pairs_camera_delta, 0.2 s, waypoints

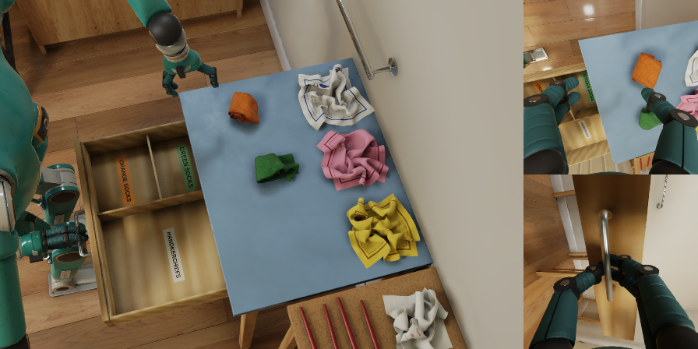R -473 161 1538, 94 -15 31, 22 -43 -88, 0, tips 0 -11 145, 12 0 145, -12 0 144. L -174 -227 1502, 16 39 91, 99 -12 -12, 89, tips 0 54 146, 12 -53 147, -12 -53 147. Base. Camera 2180, 5 -41 -91

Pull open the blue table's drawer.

R: position x=-2 y=+2 z=-2 rotation rx=-0.1 ry=-0.2 rz=+0.1 thumb thumb_x=+0 thumb_y=-2 thumb_z=+0 index index_x=+0 index_y=+3 index_z=+0 middle middle_x=+0 middle_y=+3 middle_z=+0 | L: position x=+0 y=+0 z=-1 rotation rx=+0.0 ry=-0.2 rz=-0.4 grip=+1 thumb thumb_x=+0 thumb_y=+0 thumb_z=+0 index index_x=+0 index_y=+0 index_z=+0 middle middle_x=+0 middle_y=+0 middle_z=+0 | base forward=+0 left=+1 turn_left=+0.0
